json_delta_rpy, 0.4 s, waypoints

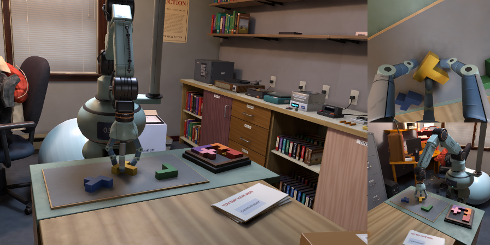R 519 11 35, 0 0 -100, 63 78 0, 52, tips 0 -34 147, 30 17 147, -30 17 147. Base. Camera 1531 -70 438, -94 26 -24, 25 97 6

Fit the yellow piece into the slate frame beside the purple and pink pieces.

{"arm": {"position": {"x": -0.1, "y": 0.0, "z": 0.0}, "grip": 0.18, "thumb": {"thumb_x": 0.0, "thumb_y": 13.9, "thumb_z": -1.9}, "index": {"index_x": -14.1, "index_y": -7.5, "index_z": -2.9}, "middle": {"middle_x": 14.4, "middle_y": -8.5, "middle_z": -3.0}}}
